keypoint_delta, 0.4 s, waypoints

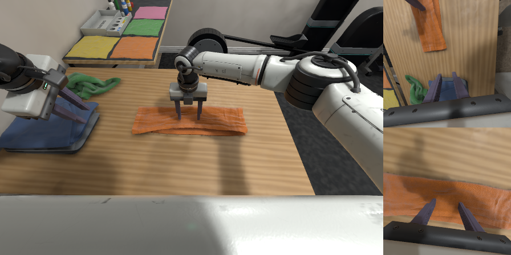R -11 497 378, 0 100 0, 100 0 -3, 71. L -332 340 268, -8 96 26, -3 26 -97, 33. Base. Head 0 57. Camera 1329, 0 84 54, 100 0 0

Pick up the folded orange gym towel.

R500516500499500500499500500 L500500500500501496500499504 B500500500
